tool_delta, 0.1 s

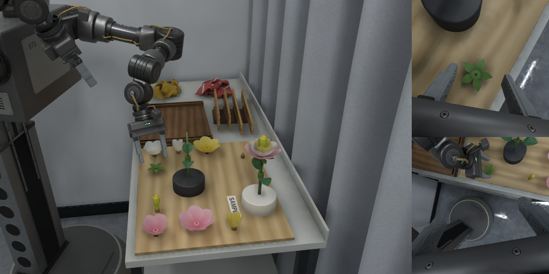R -323 367 956, 31 90 31, 54 10 -83, 110. L -176 691 1047, 20 89 -41, -90 0 -43, 68. Camera 766, 0 51 86, 100 1 0

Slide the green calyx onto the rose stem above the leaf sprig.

R500500500 L499500502
